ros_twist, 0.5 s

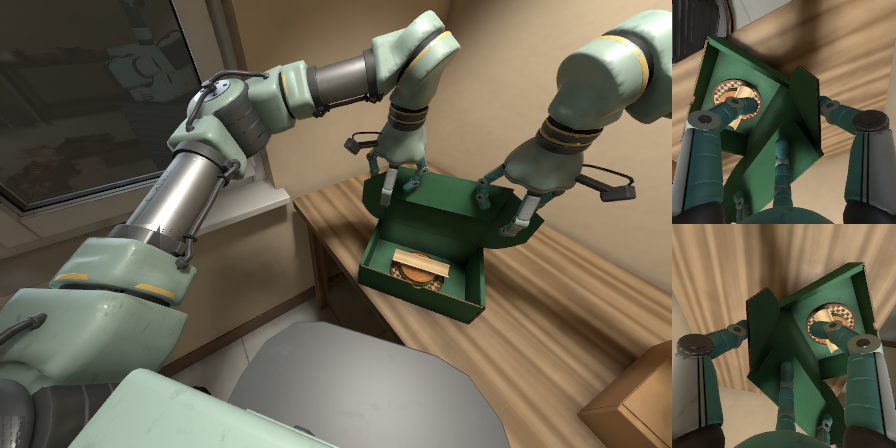R 504 -196 209, 15 -5 -99, -38 92 -10, 66, tips 0 -46 147, 36 20 147, -28 21 146. L 528 24 207, 15 2 -99, 56 82 10, 66, tips 0 46 147, 36 -21 147, -30 -20 146. Base. Camera 105 22 494, 68 20 -70, 29 -96 0

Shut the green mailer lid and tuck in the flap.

right_twist: {linear: {x: -0.010, y: 0.059, z: 0.004}, angular: {x: 0.10, y: 0.05, z: -0.20}}
right_gripper: {position: 0.067}
right_thumb: {thumb_x: 0.000, thumb_y: 0.007, thumb_z: -0.001}
right_index: {index_x: 0.000, index_y: 0.000, index_z: 0.000}
right_middle: {middle_x: -0.016, middle_y: -0.004, middle_z: 0.001}
left_twist: {linear: {x: -0.023, y: -0.057, z: 0.006}, angular: {x: -0.09, y: 0.07, z: 0.18}}
left_gripper: {position: 0.068}
left_thumb: {thumb_x: 0.000, thumb_y: -0.007, thumb_z: -0.001}
left_index: {index_x: 0.000, index_y: 0.000, index_z: 0.000}
left_middle: {middle_x: -0.014, middle_y: 0.003, middle_z: -0.001}
cmd_vel: {linear: {x: 0.000, y: 0.000}, angular: {z: 0.000}}
